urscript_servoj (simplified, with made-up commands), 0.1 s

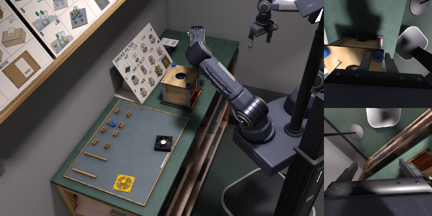R joints -23 10 10 99 -19 83 37, 362 -106 328, 0 0 -100, 0 100 0, 110. L joints 8 45 33 78 -43 75 160, 547 147 175, -1 -1 -100, -81 -58 1, 35. Torso joints 579. Base. Camera -674 1019 1345, 64 -33 -70, -52 -85 -7
right: servoj([-0.4029, 0.1739, 0.1768, 1.7291, -0.3242, 1.4466, 0.6539])
right: rq_move(0)
left: servoj([0.1483, 0.7886, 0.5743, 1.3569, -0.7520, 1.3088, 2.7842])
left: rq_move(175)
set_torso([0.579])
set_base([0.000, 0.000, 0.0000])

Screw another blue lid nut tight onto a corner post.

left: servoj([0.1485, 0.7885, 0.5746, 1.3568, -0.7521, 1.3090, 2.7827])
left: rq_move(255)
set_base([0.000, 0.000, 0.0004])
